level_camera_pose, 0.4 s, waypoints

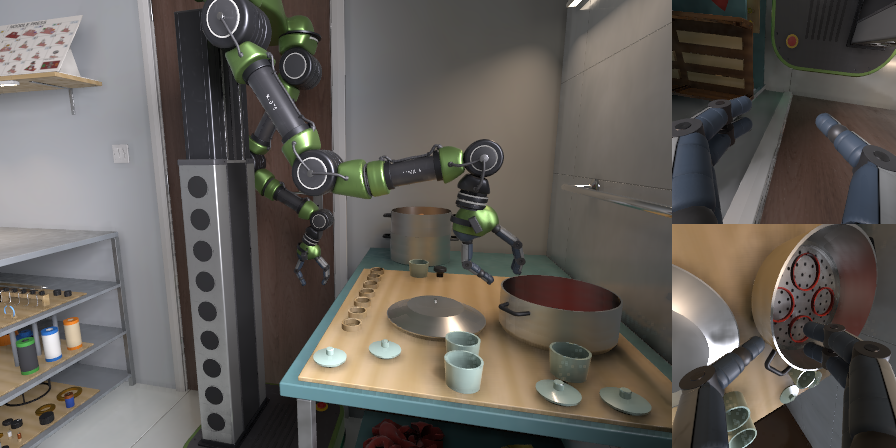R 336 236 738, 47 87 -14, 84 -49 -25, 38, tips 0 -28 145, 12 27 146, -12 27 147. L -89 452 1330, 14 99 -3, -96 15 23, 64, tips 0 41 145, 12 -40 146, -12 -40 146. Base. Camera 1163, 0 18 98, 100 1 0
R584559435547587486584451475038t500500500i500500500m500500500 L478613582514599497404515523064t500500500i500500500m500500500 B500500500

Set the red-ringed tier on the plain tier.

R584559434548587486583450476036t500504500i500496500m500496500 L478613582514599497404515523063t500499500
